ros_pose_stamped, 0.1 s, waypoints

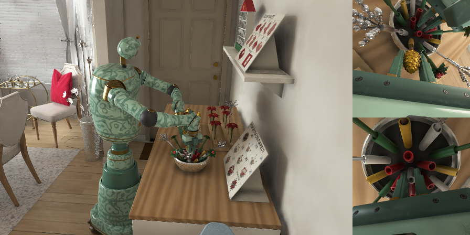R 511 -251 906, 0 0 -100, 87 49 0, 15. L 458 -125 958, 26 -65 -71, -68 -65 34, 31. Base. Camera 547 -1755 1691, -8 93 -35, 100 9 2
right_pose: {position: {x: 0.5109, y: -0.2512, z: 0.9059}, orientation: {x: 0.503, y: 0.865, z: -0.001, w: 0.001}}
right_gripper: {position: 0.0147}
left_pose: {position: {x: 0.4581, y: -0.1249, z: 0.9576}, orientation: {x: 0.873, y: -0.307, z: 0.251, w: 0.283}}
left_gripper: {position: 0.0306}
base: {forward: 0.0000, left: 0.0000, turn_left: 0.000}

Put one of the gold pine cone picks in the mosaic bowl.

right_pose: {position: {x: 0.5114, y: -0.2513, z: 0.9113}, orientation: {x: 0.503, y: 0.864, z: 0.000, w: 0.000}}
right_gripper: {position: 0.0000}
left_pose: {position: {x: 0.4584, y: -0.1255, z: 0.9559}, orientation: {x: 0.874, y: -0.306, z: 0.251, w: 0.281}}
left_gripper: {position: 0.0273}
base: {forward: 0.0001, left: 0.0000, turn_left: 0.000}
